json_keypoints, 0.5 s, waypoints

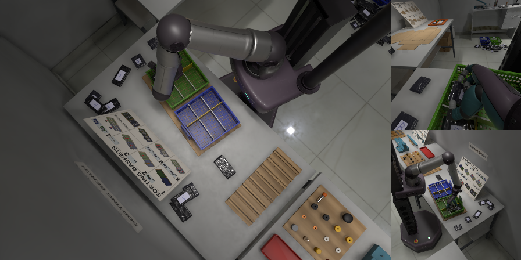R 359 -250 831, 10 -65 -76, -99 -16 0, 30, tips 15 16 109, 16 77 109, 6 45 63, -10 42 56, -21 42 51. Base. Camera 473 262 1972, -7 -15 -99, -89 45 0
{"arm": {"points": [346.7, -172.0, 921.9, 383.7, -245.8, 831.1, 333.8, -253.8, 831.4], "thumb": [15.1, 15.5, 109.3], "index": [15.8, 77.1, 108.9], "middle": [6.2, 44.9, 63.4], "ring": [-10.3, 42.3, 56.4], "little": [-21.5, 41.7, 51.1]}, "base": [0.0, 0.0, 0.000]}

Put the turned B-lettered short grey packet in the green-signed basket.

{"arm": {"points": [346.5, -171.8, 910.6, 376.0, -246.6, 819.9, 341.1, -252.2, 820.0], "thumb": [15.8, 24.4, 107.2], "index": [16.9, 68.7, 106.7], "middle": [6.2, 44.9, 63.3], "ring": [-10.6, 42.8, 57.1], "little": [-21.0, 41.7, 51.0]}, "base": [-0.1, 0.1, 0.000]}
